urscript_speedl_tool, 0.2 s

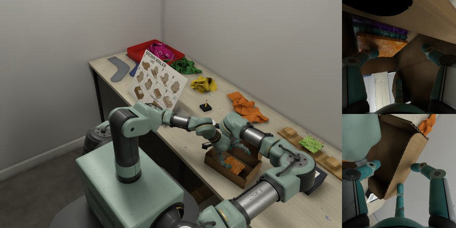R 354 784 849, 46 66 59, 55 -73 40, 70, tips 0 -53 147, 33 19 147, -30 21 146. L 327 921 825, 68 73 -3, -14 18 97, 110, tips 0 63 147, 42 -33 145, -62 -37 145. Base. Camera 984, 2 63 77, 100 -3 0

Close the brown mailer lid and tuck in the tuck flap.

speedl(in_tool([0.000, 0.000, 0.000, 0.00, 0.00, 0.00]), a=5) # right
rq_move(134) # right
set_thumb([0.000, 0.053, 0.004]) # right
set_index([0.000, 0.000, 0.000]) # right
set_middle([0.000, 0.000, 0.000]) # right
speedl(in_tool([0.000, 0.000, 0.000, 0.00, 0.00, 0.00]), a=5) # left
rq_move(5) # left
set_thumb([0.000, 0.000, 0.000]) # left
set_index([0.031, 0.002, -0.008]) # left
set_middle([0.010, 0.007, 0.005]) # left
set_base([0.000, 0.000, 0.00])
